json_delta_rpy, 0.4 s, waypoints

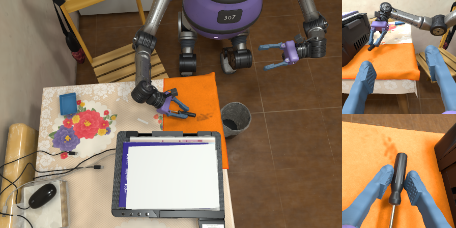R 638 -259 56, 26 78 -57, 96 -28 6, 18. L 468 79 172, 9 -99 -9, -99 -10 13, 73. Camera 1012 -321 1142, -32 0 -95, 7 100 -2

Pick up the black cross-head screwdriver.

{"right": {"position": {"x": -28.5, "y": 64.3, "z": 23.1}, "rotation": {"roll": -2.3, "pitch": -13.4, "yaw": 5.0}, "grip": 0.09}, "left": {"position": {"x": 60.6, "y": -41.7, "z": -39.1}, "rotation": {"roll": -2.3, "pitch": 24.8, "yaw": -3.7}, "grip": 0.57}}
